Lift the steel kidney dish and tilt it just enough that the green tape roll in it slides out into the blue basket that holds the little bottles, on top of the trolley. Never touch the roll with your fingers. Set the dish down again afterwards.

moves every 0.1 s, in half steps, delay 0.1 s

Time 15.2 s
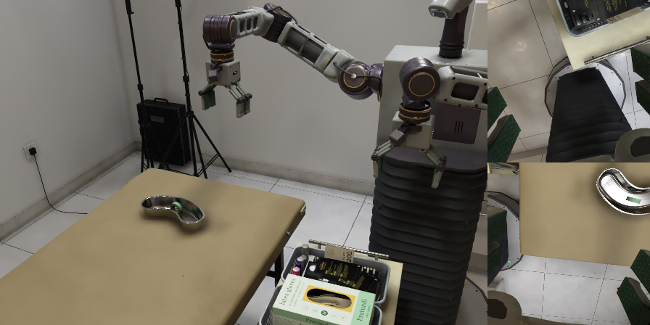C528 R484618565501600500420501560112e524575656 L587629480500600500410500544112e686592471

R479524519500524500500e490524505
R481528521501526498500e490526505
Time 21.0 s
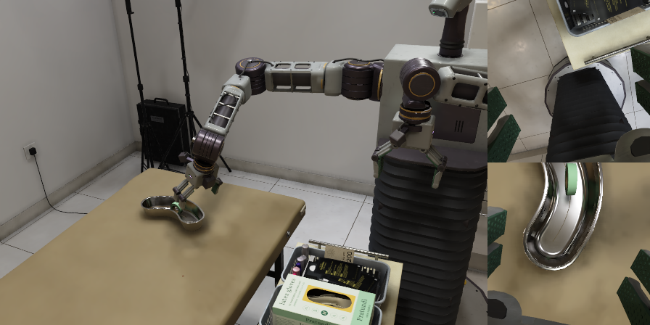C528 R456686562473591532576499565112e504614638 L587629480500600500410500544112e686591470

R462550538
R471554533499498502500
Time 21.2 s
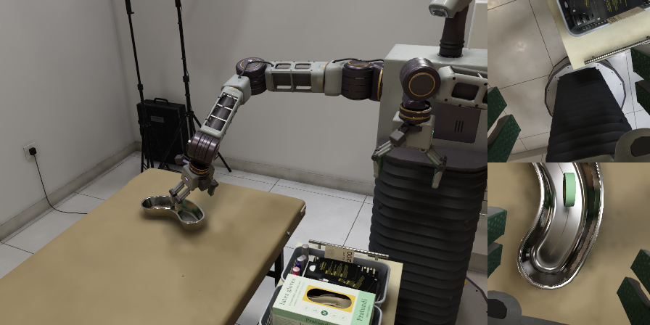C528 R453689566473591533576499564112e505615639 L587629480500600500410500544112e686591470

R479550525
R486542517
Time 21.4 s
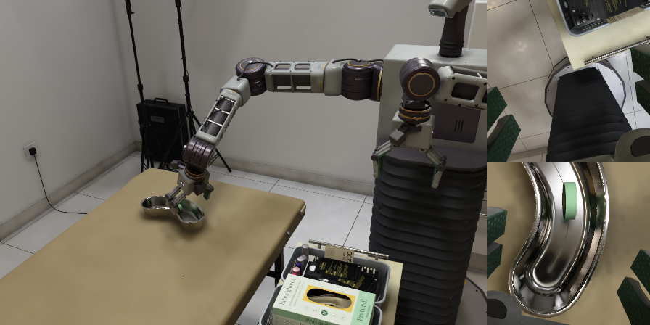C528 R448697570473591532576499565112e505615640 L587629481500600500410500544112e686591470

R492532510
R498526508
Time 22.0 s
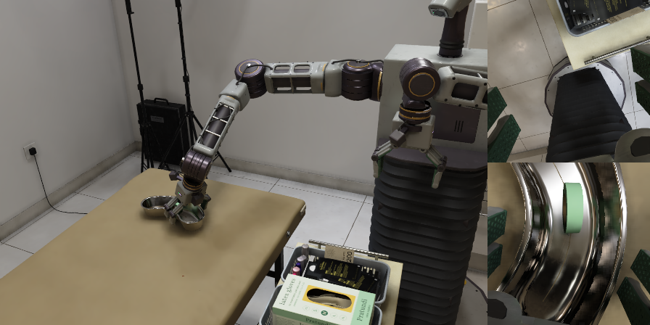C528 R445708573473591532576500565112e504617638 L587629480500600500410500544112e686591470

R502496501500500500460
R502496501500500500460
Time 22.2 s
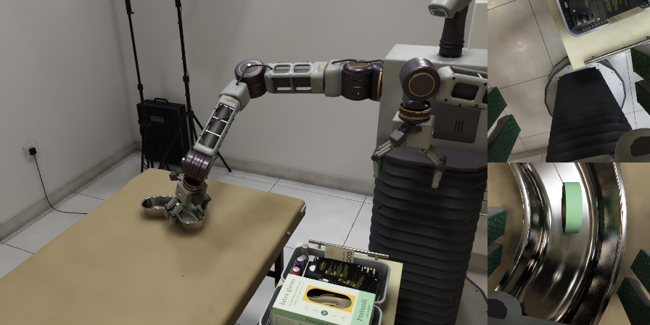C528 R445708573473591532576500565112e505617638 L587629480500600500410500544112e686591470

R502496501500500500460
R502496501500500500460
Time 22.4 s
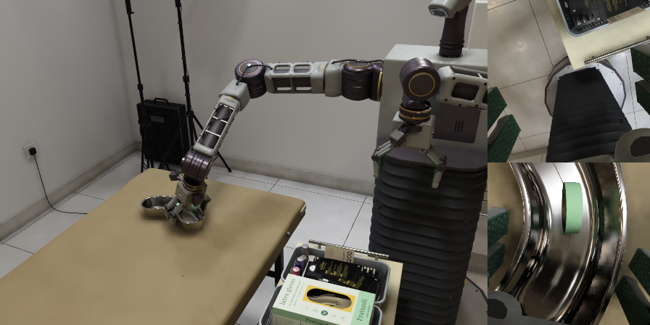C528 R445708573473591532576500565103e504617638 L587629480500600500410500544112e686591470

R504496501500500500460
R504498501500500500490
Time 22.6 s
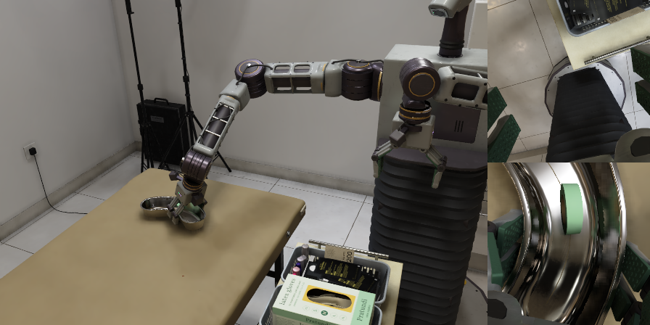C528 R445708573473591532576500565086e505617638 L587629480500600500410500544112e686591470

R501498503500500500490
R501498503500500500490
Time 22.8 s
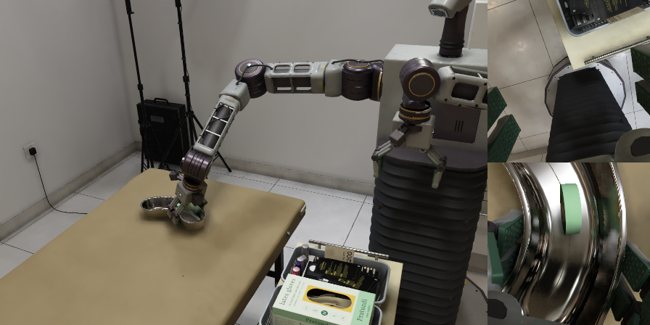C528 R445708573473591532576500565085e505617638 L587629480500600500410500544112e686591470

hold
hold
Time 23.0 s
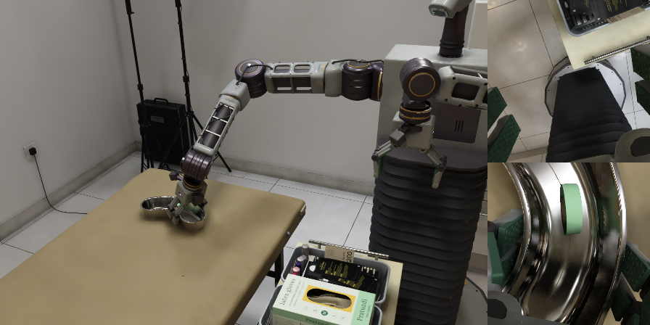C528 R445708573473591532576500565085e505617638 L587629480500600500410500544112e686591470

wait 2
R502486501
R502472501
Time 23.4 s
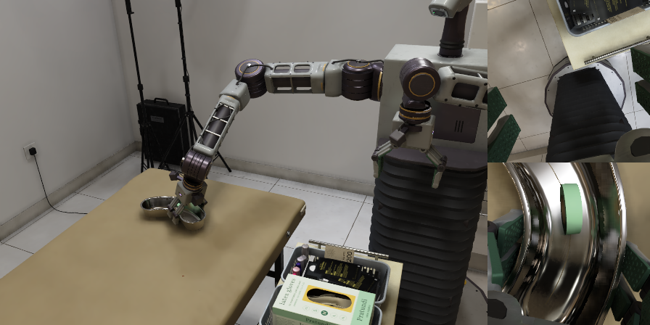C528 R445708573473591532576500565085e505617638 L587629480500600500410500544112e686591470

R502450501
R504434501
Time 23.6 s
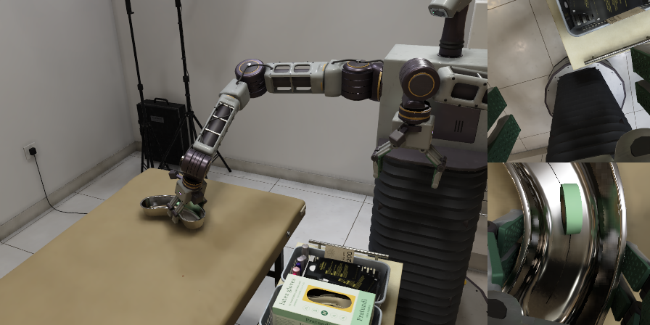C528 R445706573473591532576500565085e505616639 L587629480500600500410500544112e686591470

R503436499
R502450501
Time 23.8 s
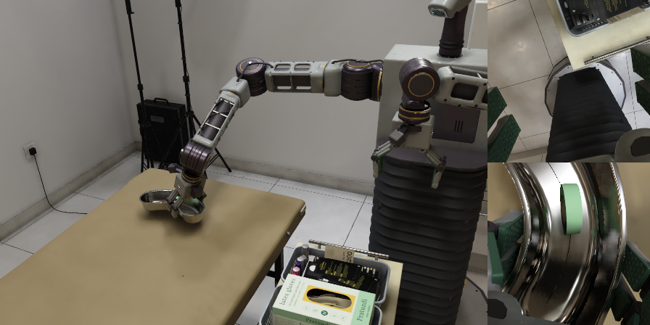C528 R445699573473591532576500565085e506616641 L587629481500600500410500544112e686591470

R502472501
hold
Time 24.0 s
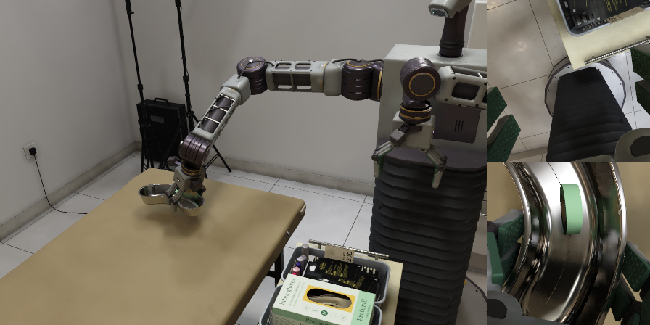C528 R445695573473591532576500565085e506615642 L587629481500600500410500544112e686591470

R502494501
hold
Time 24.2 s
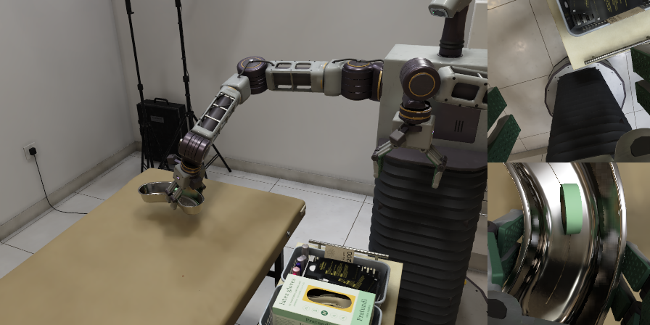C528 R445693573473591532576500565085e506615642 L587629480500600500410500544112e686591470

R504492499
R510486495 L508496501
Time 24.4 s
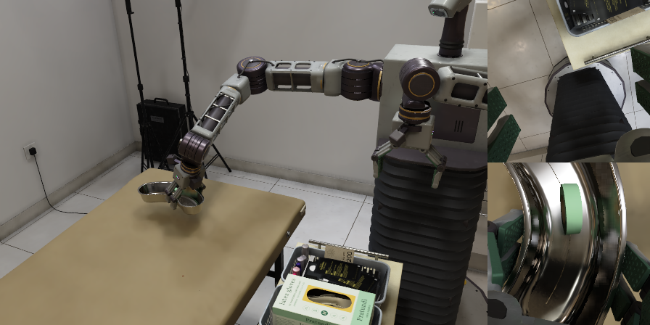C528 R445693573473591532576500565085e506615642 L587629480500600500410500544112e686591470

R519476487 L515498499
R534456473 L528498498
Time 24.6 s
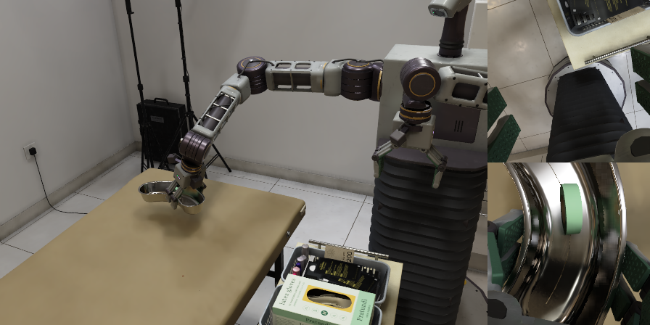C528 R446692573473591532576500565085e506615642 L588629480500600500410500544112e687591470

R548440461499502497500 L537498497
R560432452497502495500 L546496494
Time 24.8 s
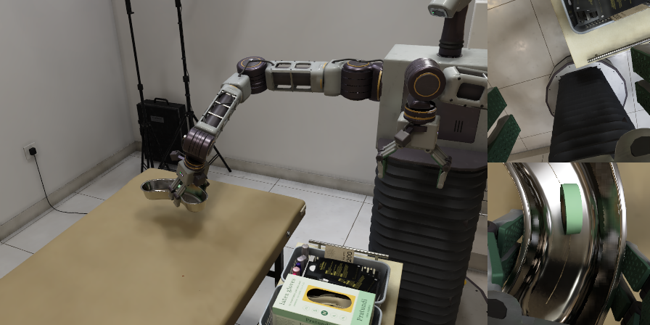C528 R450687569473591532576500565085e506615642 L591629480500600499410500544112e689592470

R567434448497502495500 L551498493
R571436443497502495500 L552498494
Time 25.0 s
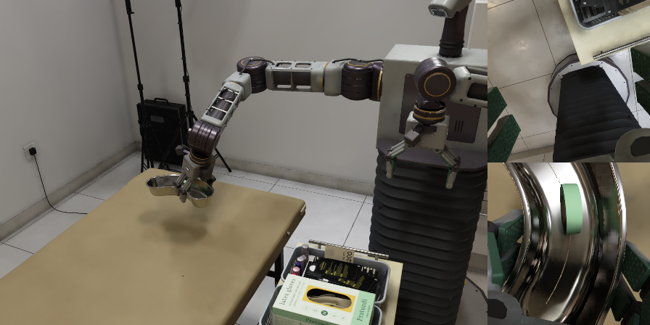C528 R457680564475592531576499564085e506614641 L596629479499600499410500544112e693592469

R572438441498502493500 L552498496
R574442440498502493500 L552496496
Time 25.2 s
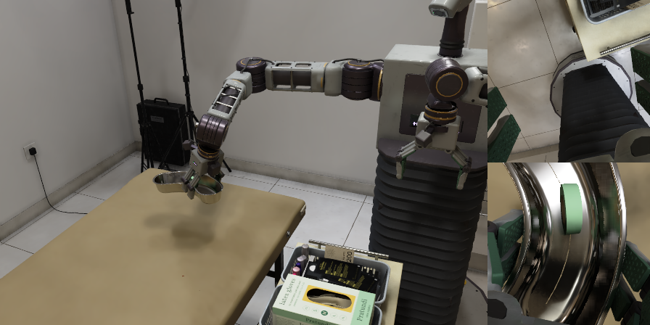C528 R464673558477593530577498564085e505614639 L601629478499600499410500544112e699593468

R576446441496502492500e488484454 L550496495e519504500
R579450439496500492500 L551498493e542504501
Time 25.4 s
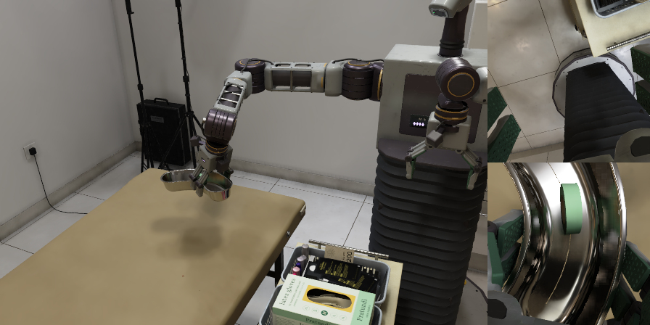C528 R472668551479593529577497564085e503613635 L606629478499600499410500544112e704594468

R580450435497500491500 L552498494
R582456434497502491500 L554498494
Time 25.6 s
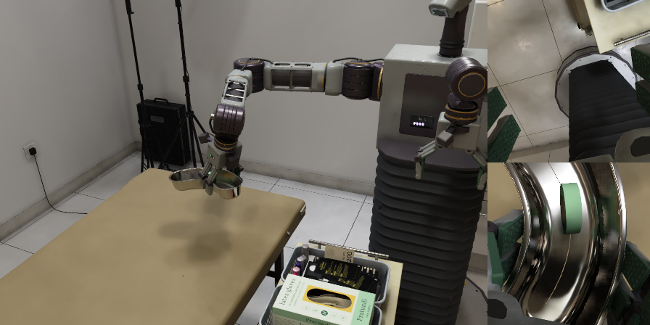C528 R480663544482594528577495564085e502611631 L612629477499600499410500544112e709594468

R582458434495502490500 L552496494
R582462434495502490500e494482439 L551498493
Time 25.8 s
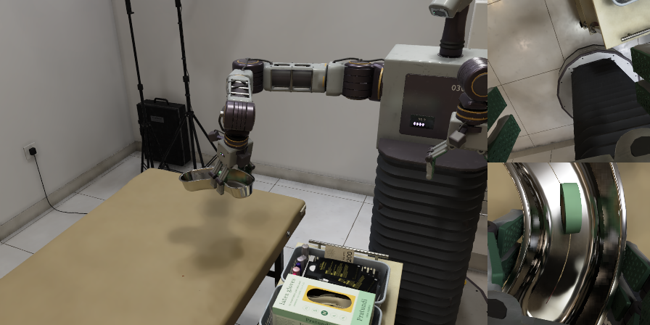C528 R489658537486595527577494563085e501610624 L617629476499600499410500544112e714595469

R582466436495502490500e497478432 L548498495
R582468434494502492500 L541498496
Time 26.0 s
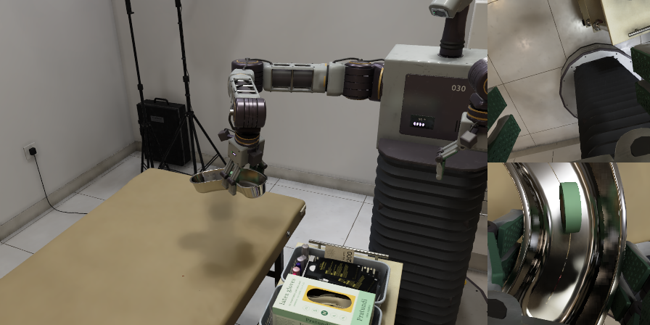C528 R497655530490596525577492563085e501608618 L622629475499600499410500544112e719596469

R585472433494500492500 L534498498
R585474433495500490500 L524498497
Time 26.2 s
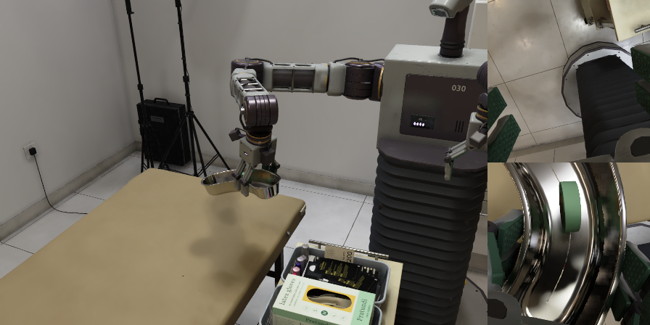C528 R506652523492597524577491563085e500606612 L626629475499600499410500544112e724596470

R584478435495502488500 L515498499
R583480432493502489500 L508496501
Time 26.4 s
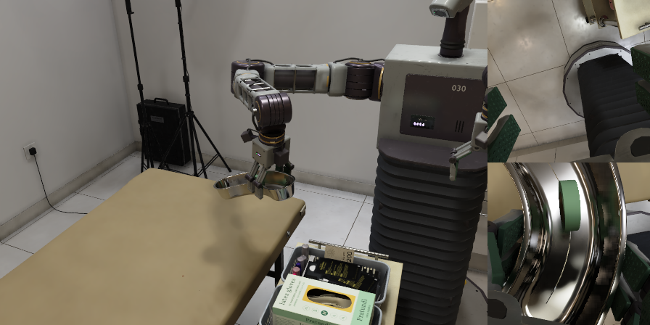C528 R515649516497597522577488563085e501605604 L628629474499600499410500544112e726597470

R585484433493500489500e514486431
R587486433493500489500
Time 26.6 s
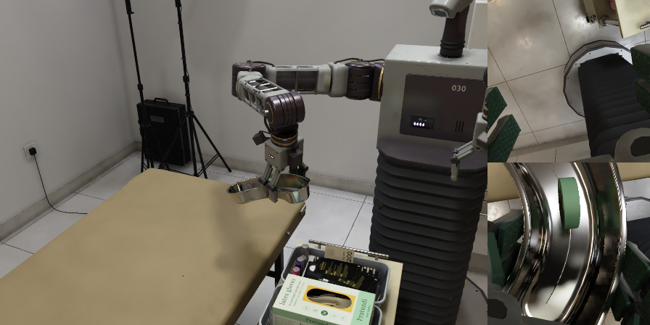C528 R524648508501598520577487562085e502605597 L629629474500600499410500544112e727597471

R585488433493502489500
R585492431493502489500
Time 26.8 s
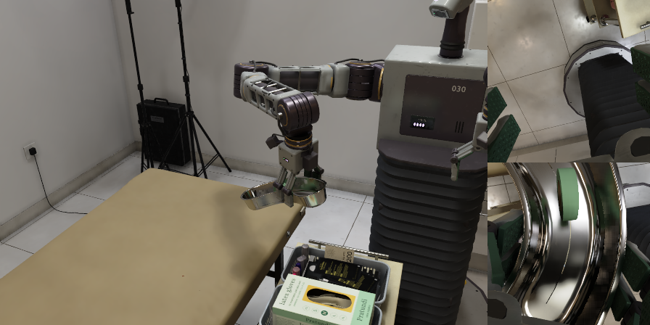C528 R533647501505598518576485563085e503603589 L629629474500600499410500544112e727597471

R585496433493502489500
R585500433494500487500
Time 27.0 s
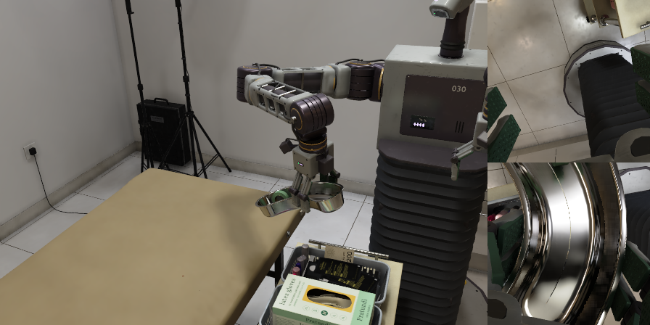C528 R542646493509598516576483562085e506603582 L629629474500600499410500544112e727597471

R585504433494500487500e533500431 L501498503
R585506433491502489500
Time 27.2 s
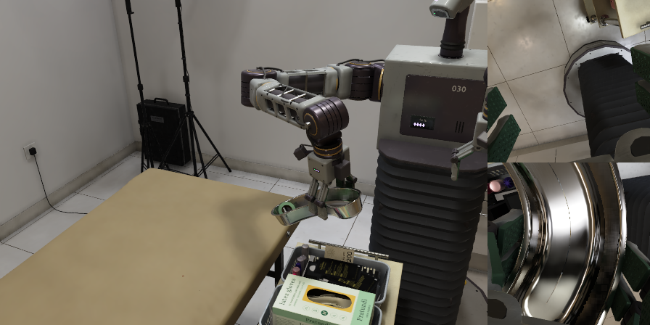C528 R551647486514598515575480563085e508604574 L629629474500600499410500544112e727597471

R585508433491502489500
R582514434492502487500
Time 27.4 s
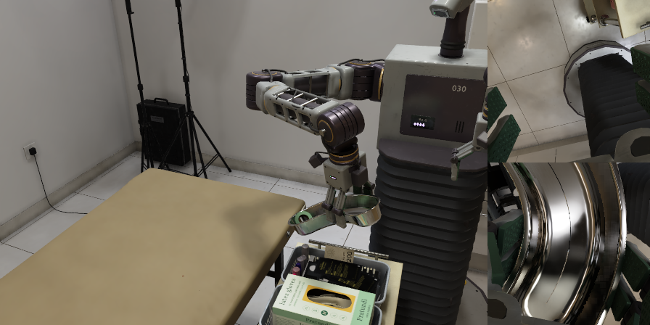C528 R558647480517598512575479563085e512603567 L629629474500600499410500544112e727597471

R582518434492502487500
R580522435492502487500e544516443
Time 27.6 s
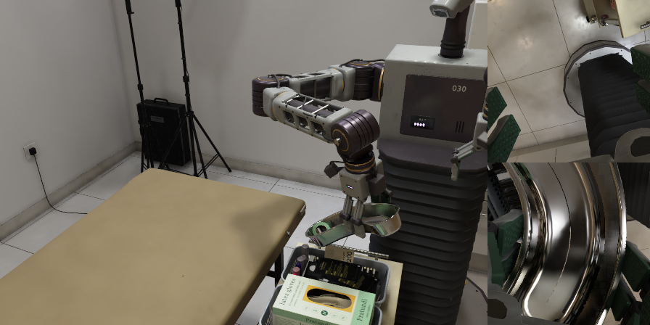C528 R567649473522597510574477563085e516605560 L629629474500600499410500544112e727597471

R579526437492500487500
R571526443493500489500
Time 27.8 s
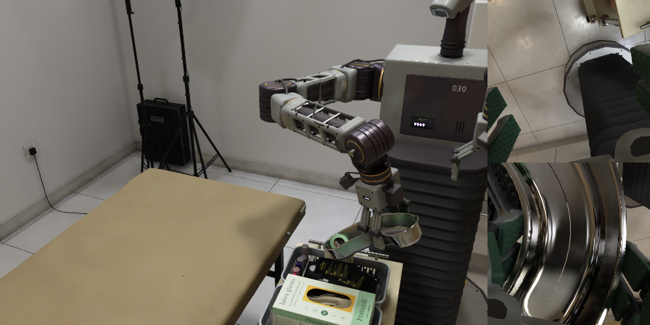C528 R578652464528596507573474563085e521607554 L629629474500600499410500544112e727597471

R560526452492502491500
R540518467494502494500
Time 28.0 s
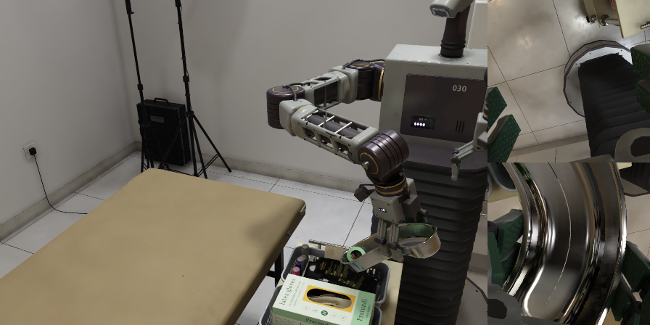C528 R586656458532595506572472563085e526609548 L629629474500600499410500544112e727597471

R523512482
R507502492497500497500
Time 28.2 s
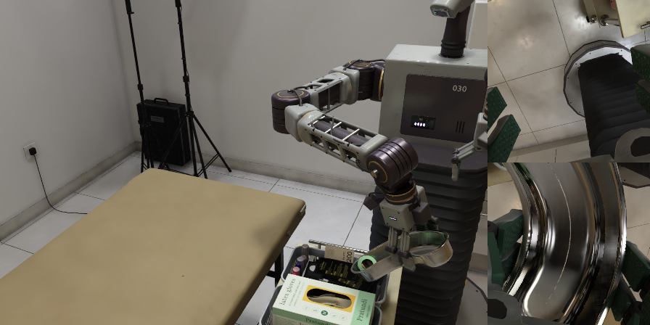C528 R590658454534594504572472563085e529611545 L629629474500600499410500544112e727597471

hold
hold
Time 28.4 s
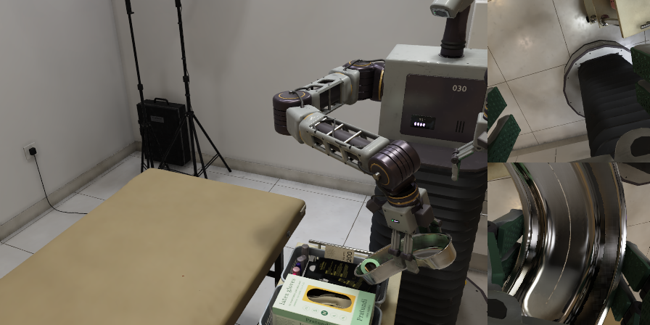C528 R591658453535594503572471564085e530612544 L629629474500600499410500544112e727597471

R499498504
hold
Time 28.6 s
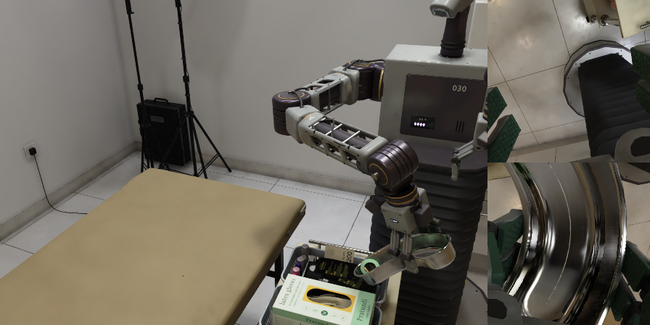C528 R590658454535594503572471564085e530612545 L629629474500600499410500544112e727597471

hold
R497498503 L501496504
L501494504
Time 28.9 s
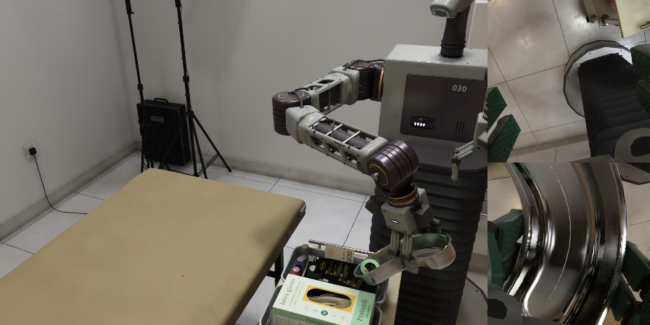C528 R590658454535594503572471564085e530612545 L629629474500600499410500544112e727597471

hold
R499496504 L499496504
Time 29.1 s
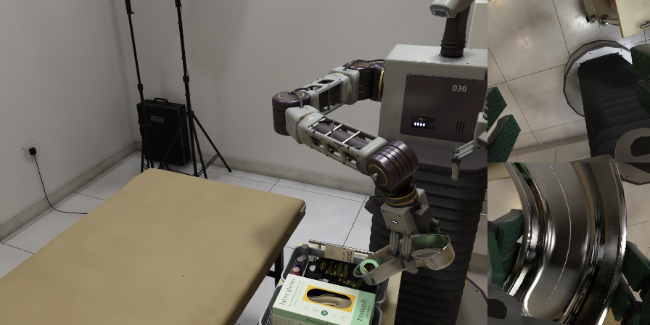C528 R590659454535594503572471564085e529612545 L629629474500600499410500544112e727597471

hold
hold
R497492503499502497500
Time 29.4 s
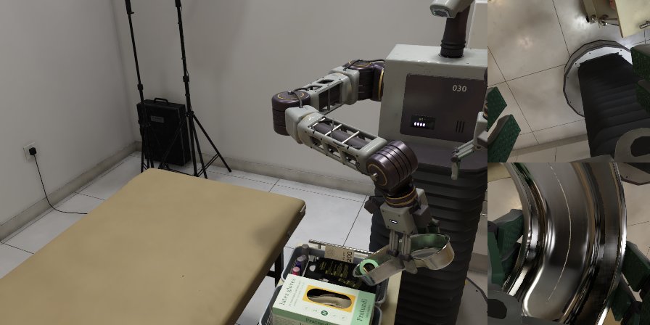C528 R590659454535594503572471564085e529612545 L629629474500600499410500544112e727597471

R492488504496504492500
R483482507491506482500
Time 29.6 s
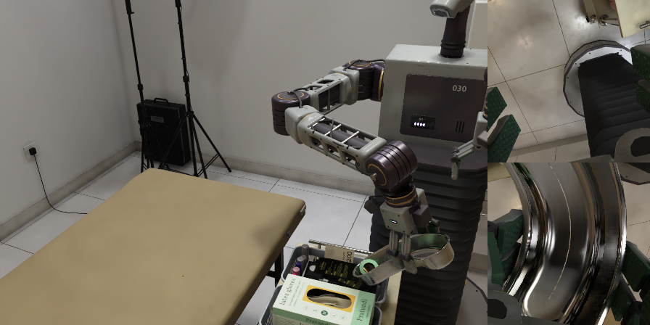C528 R590658454535593502572471563085e529612545 L629629474500600500410500544112e727597471

R477478512487508475500
R472476516486510472500e454524550
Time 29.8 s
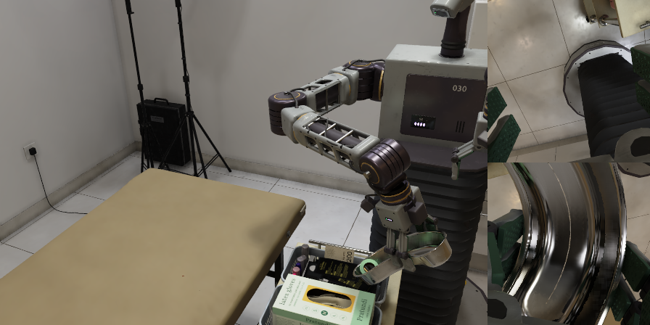C528 R588657454541591499571469563085e526614548 L629629474500600500410500544112e727597471

R471480518486510472500e454520557
R469480517483510474500e458528558
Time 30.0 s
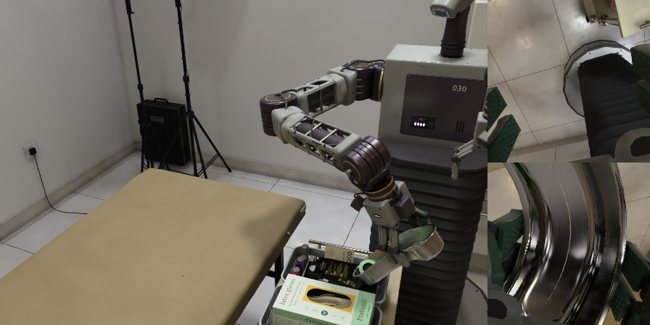C528 R585655456550586492570465562085e520616554 L629629474500600500410500544112e727597471

R467482517483510474500e461534561
R467484519481510473500
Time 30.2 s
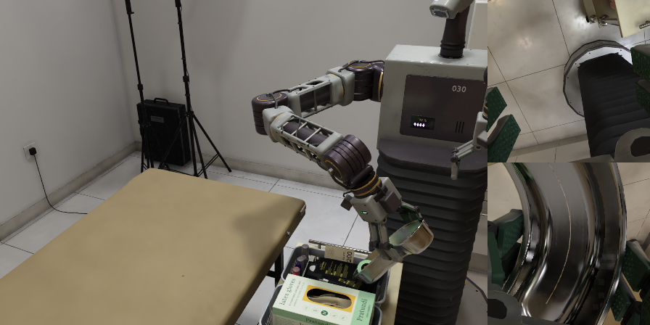C528 R582653457558580485569462562085e516619561 L629629474500600500410500544112e727597471

R464490520481508473500
R463490524481506473500
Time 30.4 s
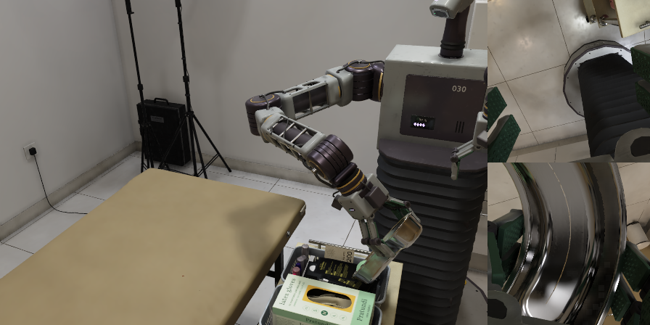C528 R579652459565573478567459562085e511622568 L629629474500600500410500544112e727597471

R464492526481504473500
R466494527481502473500
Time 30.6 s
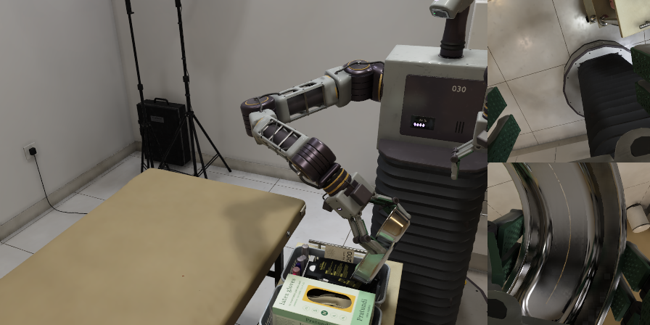C528 R574651461571564471565457563085e508626575 L629629474500600500410500544112e727597471

R465492529479502474500
R465492529479500474500
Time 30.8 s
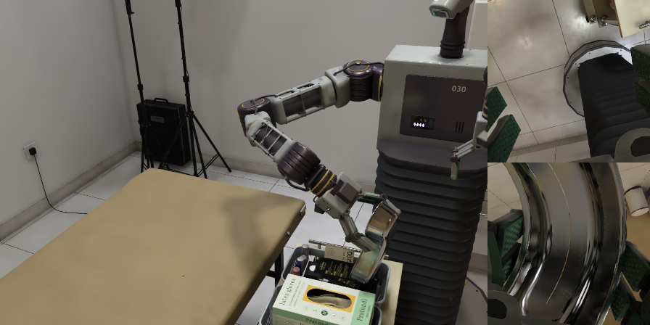C528 R571650464577554466561455566085e506630582 L629629474500600499410500544112e727597471

R465494529481500475500
R471496524484500478500
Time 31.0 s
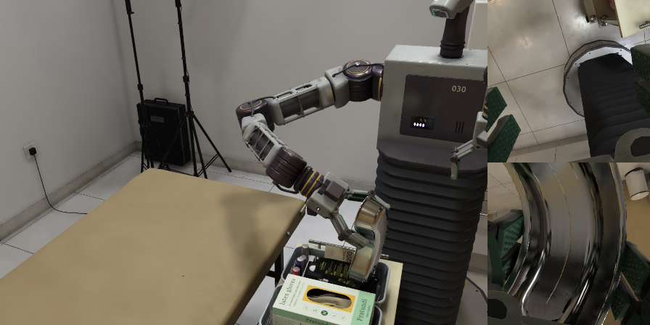C528 R567650467581544462557455569085e505634589 L629629474500600499410500544112e727597471

R479496519488500484500
hold
